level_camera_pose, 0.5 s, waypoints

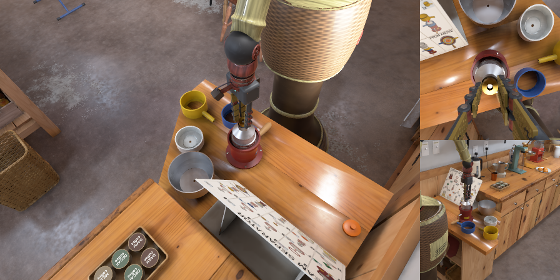R 29 704 537, 0 100 0, -52 0 86, 30. Base. Camera 921, -9 83 55, 99 11 0
R507676384500600500448500586030 B500500500

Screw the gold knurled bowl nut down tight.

R507676384500600500555500584000
